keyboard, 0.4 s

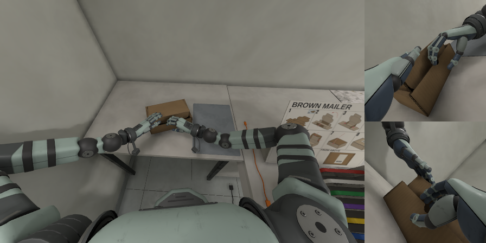R -57 528 343, -73 60 31, -56 -80 24, 33, tips 13 17 104, 17 62 105, 4 63 105, -11 61 102. L -131 520 310, 49 85 21, -38 42 -83, 25, tips 47 -87 62, 22 -121 80, 3 -129 85, -15 -123 80. Base. Head -5 54. Camera 1339, 0 81 58, 100 0 0

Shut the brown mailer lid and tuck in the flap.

R> d19 r11 s7 k2 e2 j1 x8 thumb 0 8 -1 index 0 -4 -1 middle 0 -2 0 ring 1 -1 0 L> a1 f1 j1 index 0 0 1 middle 1 -1 -1 ring 1 1 2
